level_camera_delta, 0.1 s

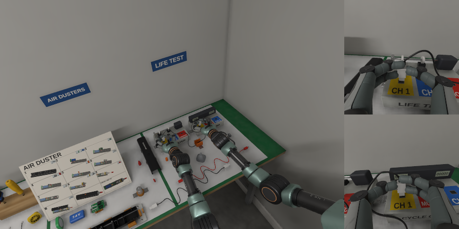R 70 843 891, -39 18 90, 92 1 40, 6, tips 0 -15 130, 12 3 131, -12 13 130. L -158 844 784, -45 17 88, 89 2 45, 6, tips 0 15 130, 12 -2 131, -12 -13 131. Base. Camera 1731, -8 65 75, 99 12 0

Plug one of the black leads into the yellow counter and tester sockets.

R500504501501500499494t500516490i500488493m500489495 L499504501500499501494t500488493i500508495m500510496 B500500500
